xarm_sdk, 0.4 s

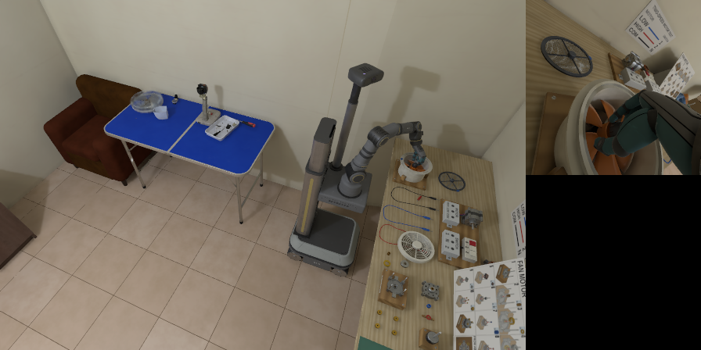R 385 220 98, 0 0 -100, 72 -70 0, 19, tips 15 18 105, 12 62 105, 5 37 62. Base. Camera -9 -1300 1421, -24 61 -75, 93 37 0
arm.set_servo_cartesian([384.9, 220.4, 97.8, -179.9, 0.3, 45.8])
arm.set_gripper_position(202)
arm.move_thumb(14.6, 17.6, 104.6)
arm.move_index(12.4, 61.7, 105.5)
arm.move_middle(5.3, 36.9, 62.3)
base.move(0.0, 0.0, 0.0)

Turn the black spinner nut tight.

arm.set_servo_cartesian([361.8, 166.8, 98.7, -180.1, 0.2, 48.1])
arm.set_gripper_position(207)
arm.move_thumb(13.4, 17.3, 104.6)
arm.move_index(12.3, 60.1, 105.1)
arm.move_middle(5.3, 37.0, 62.4)
base.move(0.0, -0.1, 0.0)
